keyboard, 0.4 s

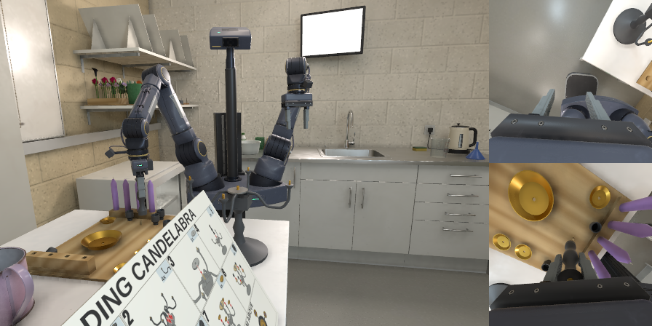R -365 298 960, 0 100 0, -41 0 91, 33. L 203 86 1113, 2 99 -11, -97 0 -22, 60. Base. Camera 1330, 0 20 98, 100 1 0

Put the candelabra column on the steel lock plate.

R> d36 r35 s18 q31 x33
